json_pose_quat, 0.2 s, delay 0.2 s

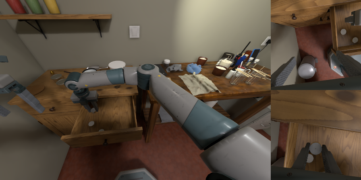R 540 229 81, 10 0 -99, 0 -100 0, 37. L 422 439 266, 0 0 -100, 0 -100 0, 128. Base. Head -7 41. Camera 138 -7 589, 74 -9 -66, -12 -99 0
{"right": {"position": [0.540, 0.229, 0.081], "rotation": [0.001, -0.999, 0.000, -0.051], "gripper": 0.037}, "left": {"position": [0.422, 0.439, 0.266], "rotation": [0.001, 1.000, 0.000, -0.001], "gripper": 0.128}, "base": [0.000, 0.000, 0.000], "head": [-0.123, 0.722]}

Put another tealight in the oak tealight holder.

{"right": {"position": [0.536, 0.205, 0.157], "rotation": [0.001, -0.999, 0.004, -0.050], "gripper": 0.035}, "left": {"position": [0.423, 0.439, 0.266]}}
